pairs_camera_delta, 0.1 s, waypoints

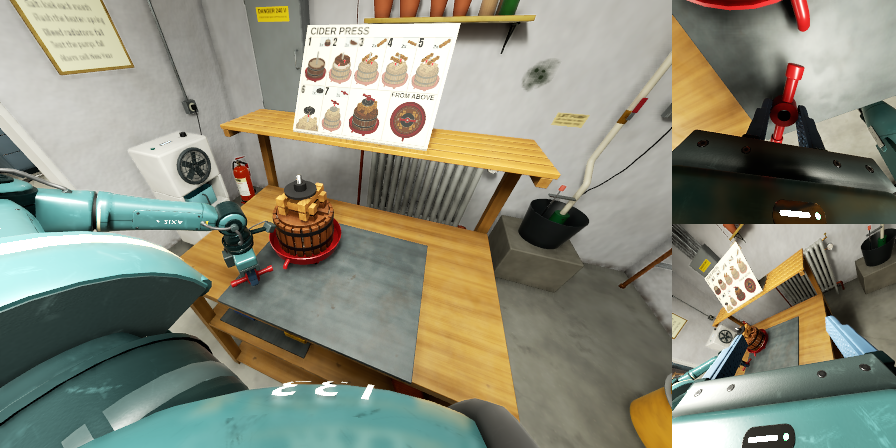R 365 91 -11, 4 -36 93, 90 41 12, 110. L -237 146 633, 0 76 65, 50 56 -66, 34. Base. Head 32 40. Camera 586, 0 -76 -65

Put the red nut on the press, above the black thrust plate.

R: position x=+0 y=+0 z=+0 | L: position x=+15 y=-65 z=-28 rotation rx=+0.0 ry=+0.3 rz=-0.4 grip=-33 | base forward=+0 left=+0 turn_left=+0.0
